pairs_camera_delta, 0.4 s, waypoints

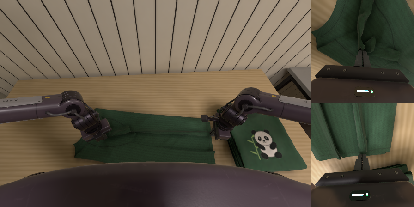R 288 151 657, -1 53 85, 11 -84 53, 2. L -254 165 647, 0 52 85, 87 -42 26, 2. Base. Head 0 58. Camera 685, 0 -53 -85

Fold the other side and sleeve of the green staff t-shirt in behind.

R: position x=+0 y=+8 z=-4 rotation rx=+0.4 ry=+0.4 rz=-0.3 grip=-1 | L: position x=-1 y=+7 z=+1 rotation rx=-0.3 ry=+0.4 rz=+0.7 grip=+2 | head pan=-0.1 tilt=-0.1
